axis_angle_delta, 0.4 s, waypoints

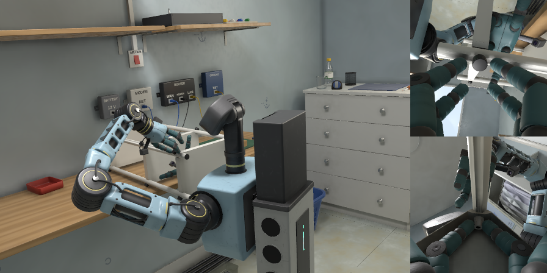R 314 -47 957, -20 67 72, 20 75 -64, 112, tips 18 -92 115, 19 92 115, -19 11 131, -19 -13 132. L 304 -18 1007, -19 -74 -65, 98 -15 -12, 25, tips 19 21 131, 19 -21 131, -19 -21 131, -19 21 131. Base. Camera -532 1007 1346, 55 -80 -23, -83 -55 -8

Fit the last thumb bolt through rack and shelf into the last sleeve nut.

right position: 0.0 0.0 0.0; thumb: 0.0 0.0 0.0; index: 0.0 0.0 0.0; middle: 0.0 -1.1 -0.4; ring: 0.0 1.1 -0.4
left position: 1.6 0.5 -0.8; rotation: 0.18 0.68 0.71 61.3; gripper: 2.6; thumb: 0.0 0.0 0.0; index: 0.0 0.0 0.0; middle: 0.0 0.0 0.0; ring: 0.0 0.0 0.0
base: 0.0 0.0 0.0
